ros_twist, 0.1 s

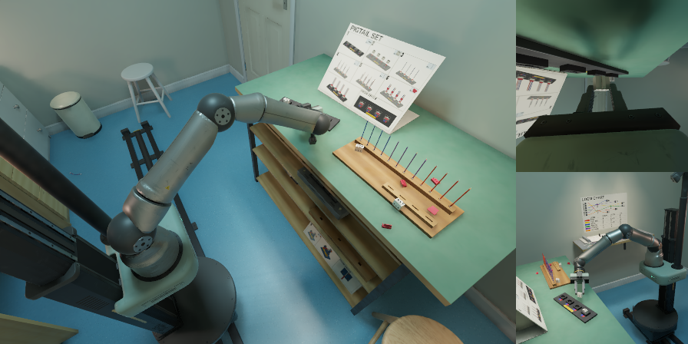R 755 234 60, 32 85 -42, -95 31 -10, 29. Base. Camera 224 -435 697, 26 58 -77, 87 -49 -8

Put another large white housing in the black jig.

twist: {linear: {x: 0.060, y: 0.100, z: 0.006}, angular: {x: -0.13, y: 0.21, z: -0.63}}
gripper: {position: 0.000}
cmd_vel: {linear: {x: 0.000, y: 0.000}, angular: {z: 0.00}}
